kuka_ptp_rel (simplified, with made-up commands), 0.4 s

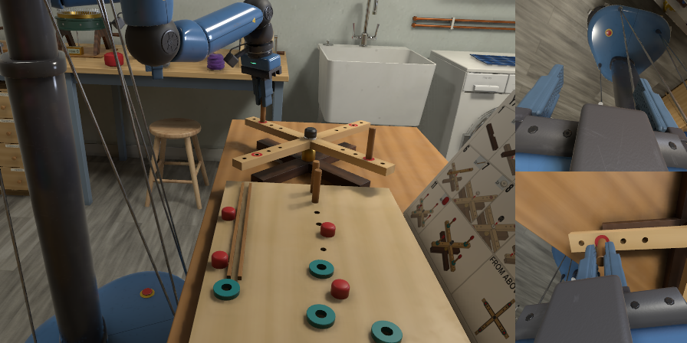R joints -31 -3 105 -1 -92 6, 405 -25 134, 16 8 -98, 43 -91 0, 12. L joints -7 -46 141 0 -96 7, 165 205 176, 0 0 -100, 0 -100 0, 94. Torso joints 840. Base. Camera -48 -1035 438, 36 83 -42, 92 -39 3

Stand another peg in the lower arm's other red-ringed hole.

R: PTP_REL {A1 -0.04, A2 0.03, A3 0.72, A4 -0.40, A5 -0.69, A6 -0.07}
R: GRIP(15.3)
L: PTP_REL {A1 -0.07, A2 0.01, A3 0.00, A4 -0.01, A5 -0.01, A6 0.07}
